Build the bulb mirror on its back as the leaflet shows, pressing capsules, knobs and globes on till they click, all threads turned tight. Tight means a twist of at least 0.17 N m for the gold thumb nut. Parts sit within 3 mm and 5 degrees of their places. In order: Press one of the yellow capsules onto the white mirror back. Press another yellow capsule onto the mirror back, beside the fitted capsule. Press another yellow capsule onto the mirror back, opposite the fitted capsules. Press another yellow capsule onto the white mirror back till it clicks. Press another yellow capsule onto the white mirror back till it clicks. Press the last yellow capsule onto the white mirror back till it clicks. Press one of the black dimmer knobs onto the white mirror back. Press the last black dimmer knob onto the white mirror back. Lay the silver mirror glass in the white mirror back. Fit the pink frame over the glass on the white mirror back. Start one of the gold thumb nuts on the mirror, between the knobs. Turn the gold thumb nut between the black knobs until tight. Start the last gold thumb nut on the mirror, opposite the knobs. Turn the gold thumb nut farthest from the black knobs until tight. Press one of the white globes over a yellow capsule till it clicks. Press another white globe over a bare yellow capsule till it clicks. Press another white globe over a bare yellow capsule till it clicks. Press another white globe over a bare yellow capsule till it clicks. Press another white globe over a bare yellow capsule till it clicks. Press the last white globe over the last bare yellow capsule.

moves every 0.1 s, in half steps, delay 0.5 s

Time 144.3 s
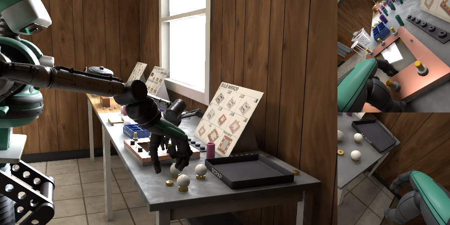C511 R499575472500600500589500545043t515518624i524576626m506576625r490540566l479539560e415507407 L499604599498600509536509407071t515497624i524410625m506410625r490460563l478460557e433534601

L500474500l501501501
L500458500
L498444500
L498442501
L500456502e500472510
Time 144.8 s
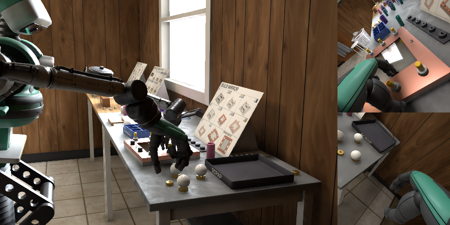C511 R499575472500600500589500545043t515518624i524576626m506576625r490540566l479539560e415507407 L499603599498600509536509407071t515496624i524410625m506410625r490460565l478460559e433534601

L500474502
L500488500
hold
hold
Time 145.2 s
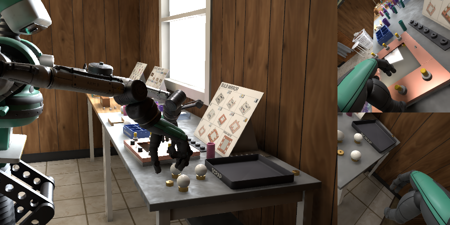C511 R499575472500600500589500545043t515518624i524576626m506576625r490540566l479539560e415507407 L499592599499600509536509407071t515496624i524410625m506410625r490460566l479461560e433529605

R497502493 L499488494500510500500t500497500i500503500m500503500
R497504487 L500478484500520500500t500492500i500508500m500508500
L498482465498530500500t500488500i500512500m500512500
R499500496 L498494446498536500500t500489500i500512500m500512500
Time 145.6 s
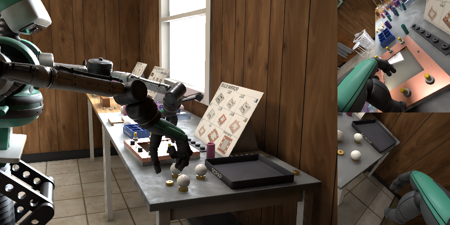C511 R499575472500600500589500545043t515518624i524576626m506576625r490540566l479539560e415507407 L499589599498600509536509407071t515496624i524410625m506410625r490460566l479461560e433526605

L499498436498538500500t500490500i500505500m500505500
L499498434498538501500t500497500i500505500m500505500
L499500434498538501500t500498500
L499500436498538500500t500498499m500503499e504488491
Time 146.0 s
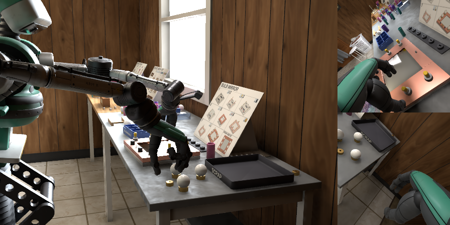C511 R498576470500600500589500545043t515518624i524576626m506576625r490540566l479539560e414506407 L499586595500600508523508403056t515489625i524418625m506418626r490460566l479461560e433524607

L499500434496540499500t501487498i499507499m500507498r500499498l500499498
L499498434496540501500t500498500i500501500m500501500r500499500l500500499
L499498434498538501500t499502501i500498500m500498501r500500501
L499500436498538501500r500500501l500500501
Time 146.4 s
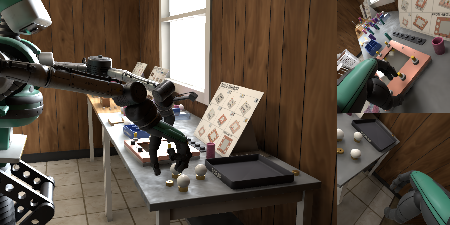C511 R498576470500600500589500545043t515518624i524576626m506576625r490540566l479539560e414505407 L499586581501600507495507400040t515482625i524426625m506426626r490460566l479461560e433524606

L499502436498538501500
L499502436498538501500t500501500e504492484
L500508440498538500500e504494484
L499514444498538500500e503500488
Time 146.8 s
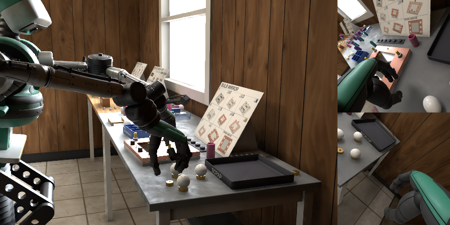C511 R498576470500600500589500545043t515518624i524576626m506576625r490540566l479539560e414505407 L499586567502600504466505406033t515477624i523429625m506428625r490459566l479461559e434522604

L498524448498538501500e502508490
L501530451498538501500e502510492
L502536457498538501500
L501542461498538501500
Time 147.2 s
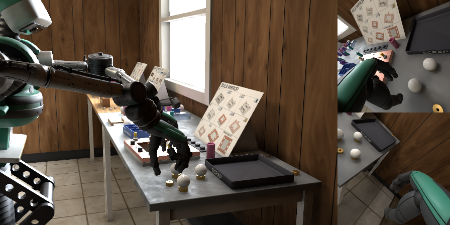C511 R498576470500600500589500545043t515518624i524576626m506576625r490540566l479539560e414505407 L499587554502600503441503419037t515479625i523427625m506427625r490459566l478461560e435521600

L499540471500532502500
L499532479500524500500
L500516490498512500500
L499506498
